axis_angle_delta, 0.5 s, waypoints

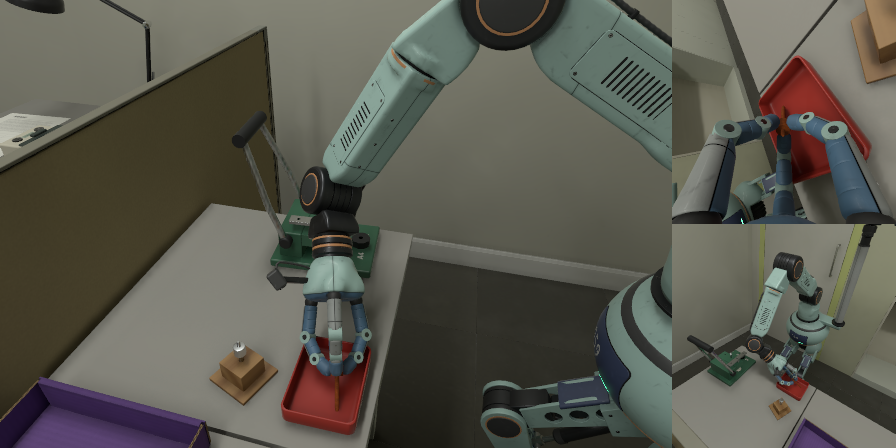R 427 179 42, -23 74 -64, 17 -61 -77, 12, tips 0 -14 145, 11 6 146, -13 7 145. Base. Camera 325 568 557, 21 -79 -57, -97 -26 0

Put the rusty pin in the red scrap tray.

position: 0.0 0.0 0.1; rotation: -0.88 -0.42 -0.21 0.1; gripper: 1.9; thumb: 0.0 -0.5 0.0; index: 0.4 0.2 0.0; middle: -0.4 0.2 0.1
base: 0.0 0.0 0.0
